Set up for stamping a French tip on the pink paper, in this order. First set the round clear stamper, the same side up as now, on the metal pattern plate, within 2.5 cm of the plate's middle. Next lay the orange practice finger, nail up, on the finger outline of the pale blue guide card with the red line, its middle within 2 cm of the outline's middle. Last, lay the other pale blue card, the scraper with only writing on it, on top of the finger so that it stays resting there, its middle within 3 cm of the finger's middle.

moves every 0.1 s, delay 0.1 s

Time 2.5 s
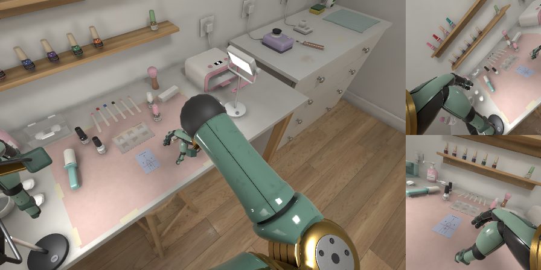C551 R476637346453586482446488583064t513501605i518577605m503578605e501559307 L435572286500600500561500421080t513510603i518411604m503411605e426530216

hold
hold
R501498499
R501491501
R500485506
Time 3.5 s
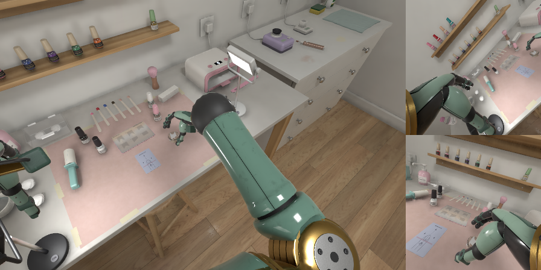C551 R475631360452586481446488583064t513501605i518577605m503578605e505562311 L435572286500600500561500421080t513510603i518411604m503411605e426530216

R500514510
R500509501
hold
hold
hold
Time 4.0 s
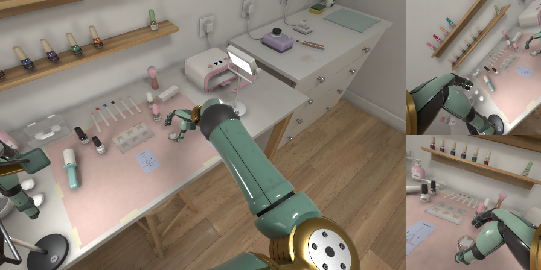C551 R475637367452586482446488583064t513501605i518577605m503578605e508570314 L435571286500600500561500421080t513510603i518411604m503411605e426530215

Rt500503500i500496500m500496500
R501502499t500504500m500495500
R502504500t500504500i500496500
R502505500t500504500i500497500
R501504499t500501500i500499500
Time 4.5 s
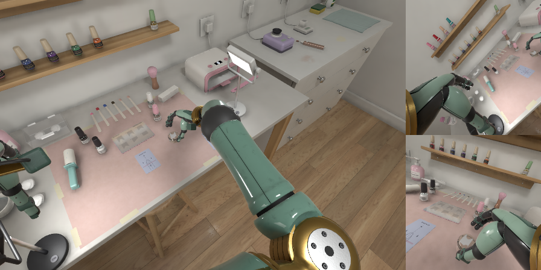C551 R475638367452586482446488583056t513505605i518573605m503573605e508572314 L435572286500600500561500421080t513510603i518411604m503411605e426530215

R500505498t500507500i500496500m500497500
R500505497t500500499i500501500m500499500
R500505498t500499500i500501500m500501500
R500505498m500501500
R500505498m500501500
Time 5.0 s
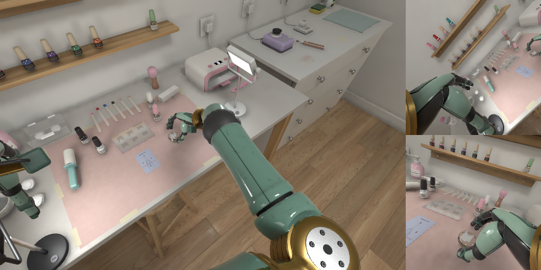C551 R475641368452586482446488583053t513507604i518572605m504572605e509574315 L435572286500600500561500421080t513510603i518411604m503411605e426530215

R500504498
R501504498 L500500498
R501504498
hold
hold
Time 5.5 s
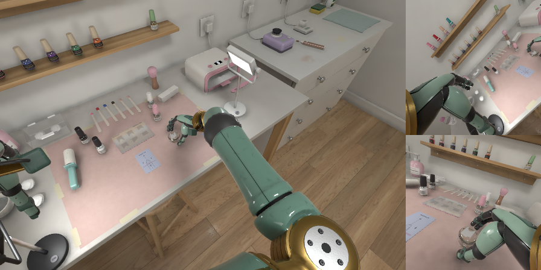C551 R476644368452586482446488583054t513506605i518572605m504573605e510577315 L435572286500600500561500421080t513510603i518411604m503411605e426530215

hold
hold
R500499497
hold
R499499497
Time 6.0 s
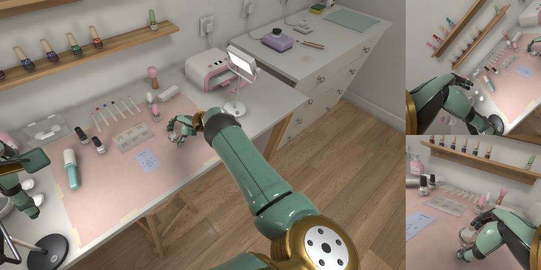C551 R475644367452586482446488583054t513506605i518572605m504573605e510577315 L435572286500600500561500421080t513510603i518411604m503411605e426530215

hold
hold
hold
Rt500507500i500493500m500492500
Rt500511500i500488500m500488500
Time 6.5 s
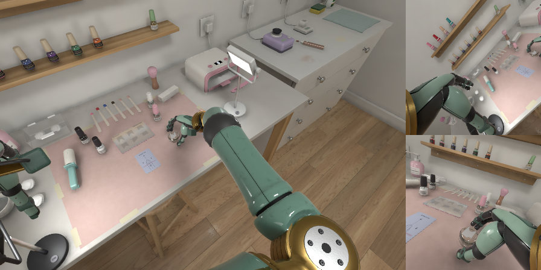C551 R475644367452586482446488583054t513506605i518572605m504572605e509577315 L435572286500600500561500421080t513510603i518411604m503411605e426530215

Rt500511500i500489500m500488500
Rt500509500i500495500m500495500
Rt500501500m500500499
Rt500506499i500495499m500499499
Rt501511498i500491498m500496499
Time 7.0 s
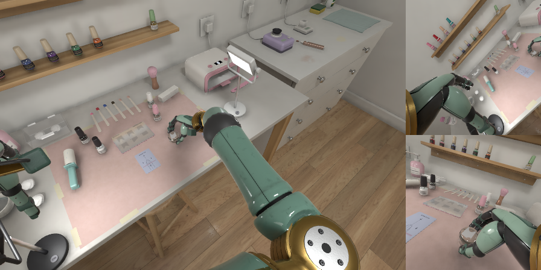C551 R475644367452586482446488583038t513513605i518564606m503563605e509577315 L435572286500600500561500421080t513510603i518411604m503411605e426530215

Rt501514497i500490498
Rt501515497i499490498m500495499
Ri499490498m500495499
hold
hold
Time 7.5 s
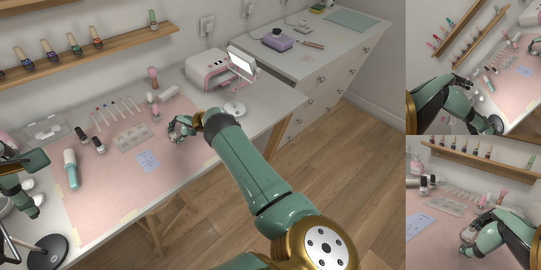C551 R475644367452586482446488583035t513514605i518563605m503562605e509577315 L435572286500600500561500421080t513510603i518411604m503411605e426530215

R500493497
R498487497500501500500
R489484493500504500500
R477483488500507500500
R465488485500511499500
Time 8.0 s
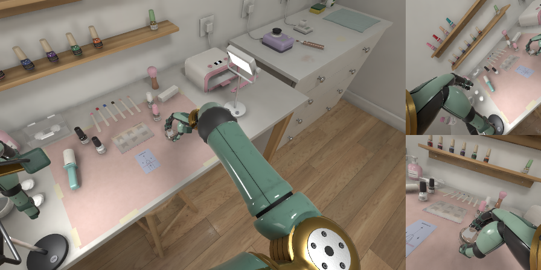C551 R472639366451586484450488586035t513514605i518562605m503562605e507572313 L435571286500600500561500421080t513510603i518411604m503411605e425530215

R457495485500513499500
R453499492500514500500
R455501502500515500500
R463504507500512500500
R472506507500509500500
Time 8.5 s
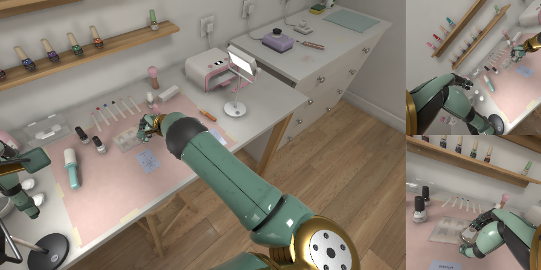C551 R448637364450586496472489595035t513514605i518562605m503562605e495569304 L435572286500600500561500421080t513510603i518411604m503411605e426530215

R481506508501507501500e504529504 Le499501503
R491507506501505501500
R498509501501502501500
R501509499
R503507498
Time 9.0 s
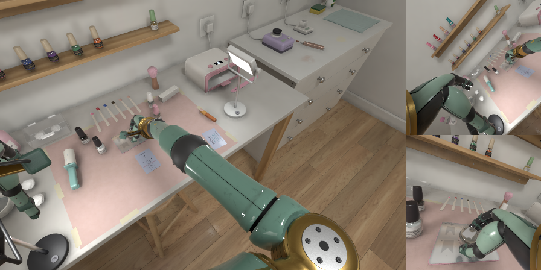C551 R440642368449586501481488597035t513514605i518562605m503562605e495581305 L435572286500600500561500421080t513510603i518411604m503411605e426530215

hold
hold
hold
hold
Rt500509499i500494499m500497499
